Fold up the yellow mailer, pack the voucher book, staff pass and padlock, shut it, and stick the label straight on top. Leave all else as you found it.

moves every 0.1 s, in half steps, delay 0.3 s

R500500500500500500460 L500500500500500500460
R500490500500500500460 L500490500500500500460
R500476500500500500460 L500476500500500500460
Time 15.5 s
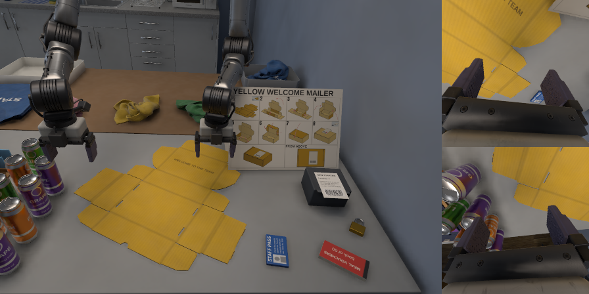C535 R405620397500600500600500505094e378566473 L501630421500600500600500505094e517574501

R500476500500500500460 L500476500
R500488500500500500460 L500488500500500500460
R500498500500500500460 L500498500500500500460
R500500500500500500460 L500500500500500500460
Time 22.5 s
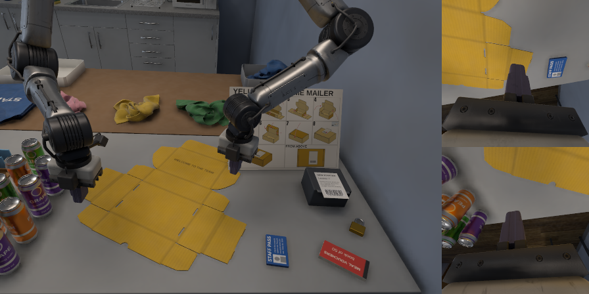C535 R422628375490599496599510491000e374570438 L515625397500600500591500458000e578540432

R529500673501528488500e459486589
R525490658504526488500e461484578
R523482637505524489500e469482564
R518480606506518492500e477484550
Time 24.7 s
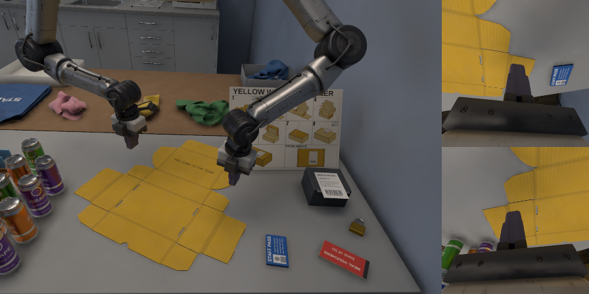C535 R433639436500600500591500458000e360578469 L515638397500600500591500458000e577553432

R500542500e500544500 L500542500e502544501
R500544500e500544500 L500544500e500544500
R500542500e500544500 L500542500e500542500
R500542500e500544500 L500542500e500542500
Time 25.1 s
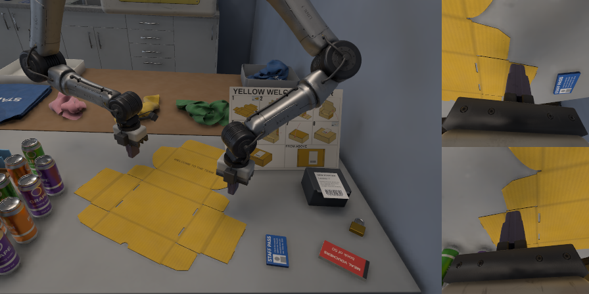C535 R432648436500600500591500458000e360587469 L515647397500600500591500458000e577562432

R500536500e498544499 L500536500e503540500
R500526500e498538499 L500526500e506532499
hold
hold
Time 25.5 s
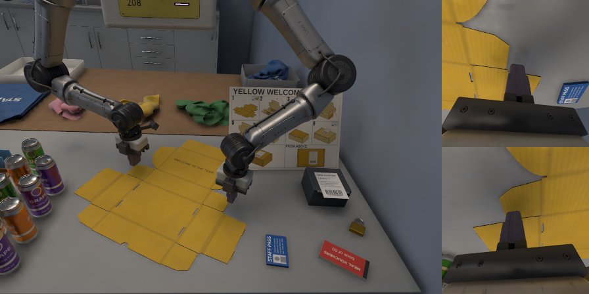C535 R433656436500600500591500458000e360594469 L515655397500600500591500458000e577568432

hold
L500502500
hold
R500504500 L500506500
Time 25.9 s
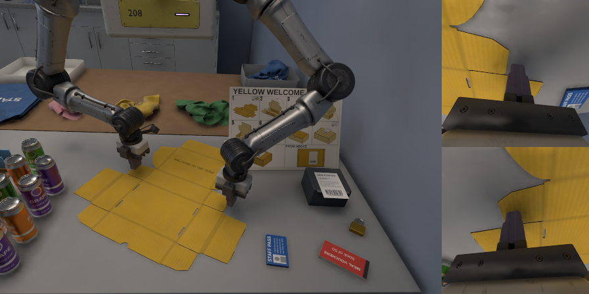C535 R433659436500600500591500458000e359598469 L515658397500600500591500458000e578572432

R499518502499502502500 L502522501
R499532502 L502538501
R499534502 L499538504
R500524500 L494526505
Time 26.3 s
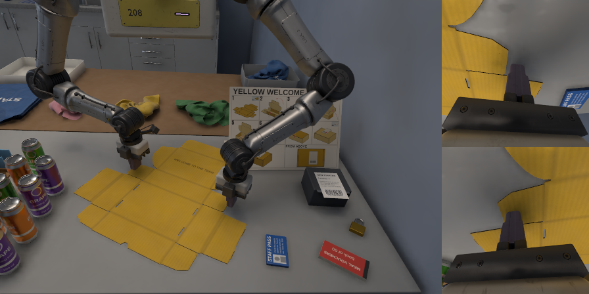C535 R432660436500600500591500458000e360598469 L516660397500600500591500458000e578573432

R500512500 L485512507
L483506507
L480506508
L485502507
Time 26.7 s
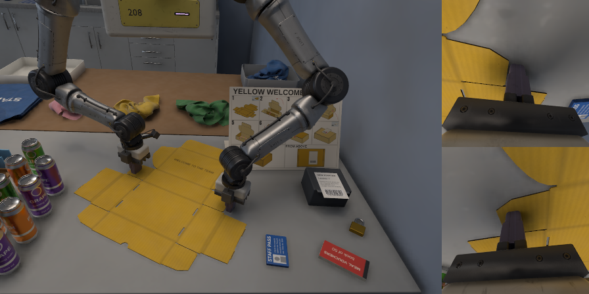C535 R432664436500600500591500458000e360599470 L515665398501600500591499458000e575576432

L488494506
L488484506
L484470508
L480462510
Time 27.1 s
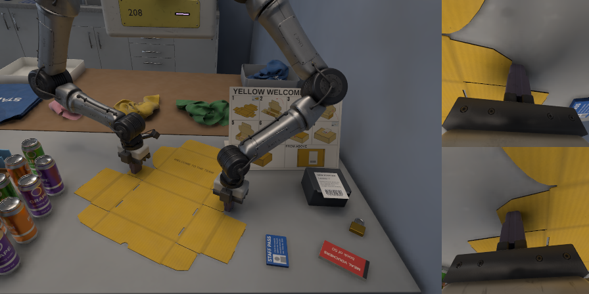C535 R432664436499600500591500458000e360599470 L514665398501600499591499458000e575576432

L473456513
L466456517
L452460522
L441470527
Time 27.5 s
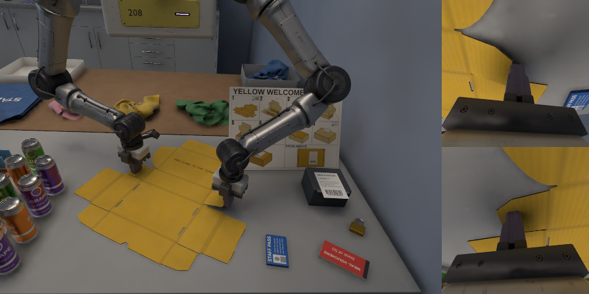C535 R432664436499600500591501458000e360599470 L513657399502600499591498458000e577574432

L431486532e472518487
L428504535e462528488
L439514530e459532493
L443528528e457534499
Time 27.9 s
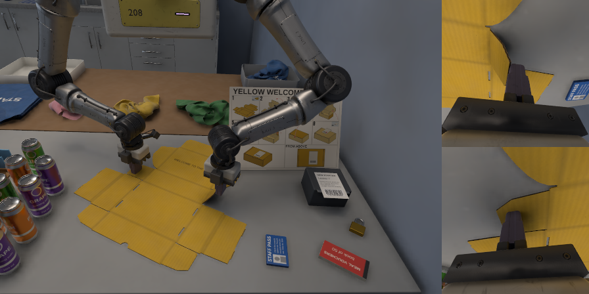C535 R432664436500600500591500458000e360599470 L504650402501600500591499458000e576574431

L454542523e457534501
R497508500 L466552517
R490498503 L483546510
R480490508 L491534506
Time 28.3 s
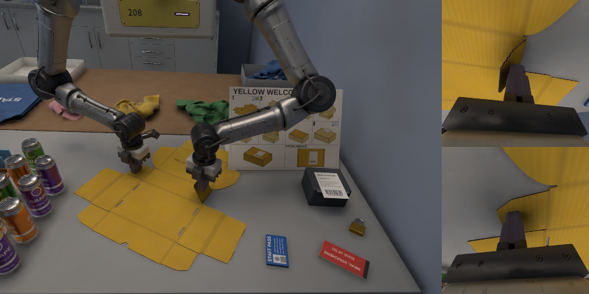C535 R432664436500600500591500458000e361599470 L491656409500600500591500458000e565582430

R457492519 L496524502
R448498524 L497516500
R460502518 L497514500
R484502506
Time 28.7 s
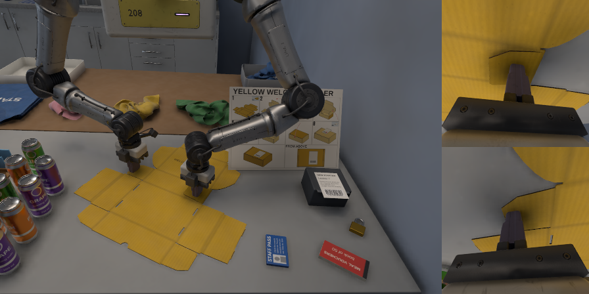C535 R428663438500600500591500458000e356597471 L488663410500600500591500458000e561586431

hold
hold
hold
R497498500
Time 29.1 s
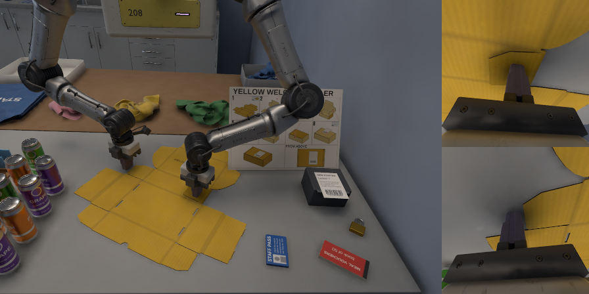C535 R424663440500600500591500458000e352594473 L488663410500600500591500458000e561586431

R496498502
hold
R494500501
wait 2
R497502500
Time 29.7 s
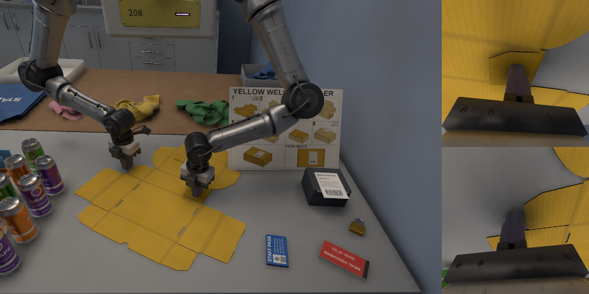C535 R423663440500600500591500458000e352594473 L488663410500600500591500458000e561586431

R501508498e501502491
R504514498
R512512494
R517506493
